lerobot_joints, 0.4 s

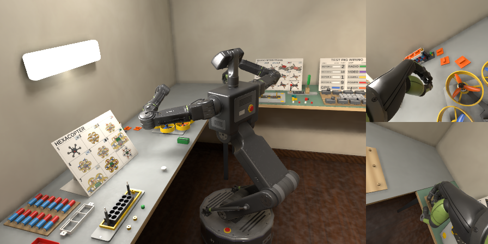R joints 92 86 -63 124 75 -92 54, 399 -393 1009, 1 0 -100, 94 -34 1, 11, tips 17 29 106, 18 65 108, 6 44 74, -10 40 66, -21 39 59. L joints 79 55 -66 118 49 -112 90, 483 299 939, 5 5 -100, -73 -68 -7, 4, tips 15 -37 125, 24 -56 126, 6 -56 126, -10 -43 56, -22 -42 51. Torso joints 314. Base. Camera -920 1186 1590, 71 -59 -39, -66 -74 -8
{"right_j1.pos": 91.8, "right_j2.pos": 85.8, "right_j3.pos": -63.3, "right_j4.pos": 123.8, "right_j5.pos": 74.7, "right_j6.pos": -92.5, "right_j7.pos": 54.1, "right_grip.pos": 11, "right_thumb_x.pos": 17.4, "right_thumb_y.pos": 28.9, "right_thumb_z.pos": 106.4, "right_index_x.pos": 17.7, "right_index_y.pos": 65.1, "right_index_z.pos": 107.8, "right_middle_x.pos": 5.8, "right_middle_y.pos": 43.9, "right_middle_z.pos": 73.8, "right_ring_x.pos": -9.7, "right_ring_y.pos": 40.0, "right_ring_z.pos": 66.0, "right_little_x.pos": -21.2, "right_little_y.pos": 38.7, "right_little_z.pos": 59.2, "left_j1.pos": 79.4, "left_j2.pos": 54.9, "left_j3.pos": -66.1, "left_j4.pos": 117.8, "left_j5.pos": 48.5, "left_j6.pos": -111.9, "left_j7.pos": 89.7, "left_grip.pos": 4, "left_thumb_x.pos": 15.2, "left_thumb_y.pos": -36.6, "left_thumb_z.pos": 124.5, "left_index_x.pos": 24.1, "left_index_y.pos": -56.2, "left_index_z.pos": 126.0, "left_middle_x.pos": 5.6, "left_middle_y.pos": -55.6, "left_middle_z.pos": 125.6, "left_ring_x.pos": -10.1, "left_ring_y.pos": -43.0, "left_ring_z.pos": 55.9, "left_little_x.pos": -22.0, "left_little_y.pos": -41.8, "left_little_z.pos": 51.0, "t1.pos": 314.3, "forward.pos": 0.0, "left.pos": 0.0, "turn_left.pos": 0.0}

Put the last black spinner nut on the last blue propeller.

{"right_j1.pos": 91.6, "right_j2.pos": 86.0, "right_j3.pos": -63.4, "right_j4.pos": 123.9, "right_j5.pos": 74.6, "right_j6.pos": -92.1, "right_j7.pos": 54.2, "right_grip.pos": 11, "right_thumb_x.pos": 17.4, "right_thumb_y.pos": 28.7, "right_thumb_z.pos": 106.5, "right_index_x.pos": 17.1, "right_index_y.pos": 64.6, "right_index_z.pos": 107.6, "right_middle_x.pos": 5.7, "right_middle_y.pos": 43.9, "right_middle_z.pos": 73.2, "right_ring_x.pos": -9.7, "right_ring_y.pos": 39.9, "right_ring_z.pos": 65.7, "right_little_x.pos": -21.0, "right_little_y.pos": 38.7, "right_little_z.pos": 59.3, "left_j1.pos": 92.9, "left_j2.pos": 39.5, "left_j3.pos": -83.9, "left_j4.pos": 106.8, "left_j5.pos": 54.0, "left_j6.pos": -108.6, "left_j7.pos": 100.9, "left_grip.pos": 0, "left_thumb_x.pos": 16.3, "left_thumb_y.pos": -47.2, "left_thumb_z.pos": 121.4, "left_index_x.pos": 23.2, "left_index_y.pos": -50.3, "left_index_z.pos": 123.8, "left_middle_x.pos": 5.9, "left_middle_y.pos": -50.8, "left_middle_z.pos": 123.5, "left_ring_x.pos": -10.4, "left_ring_y.pos": -42.6, "left_ring_z.pos": 56.1, "left_little_x.pos": -21.5, "left_little_y.pos": -41.4, "left_little_z.pos": 51.2, "t1.pos": 316.2, "forward.pos": -0.2, "left.pos": 0.1, "turn_left.pos": 0.0}
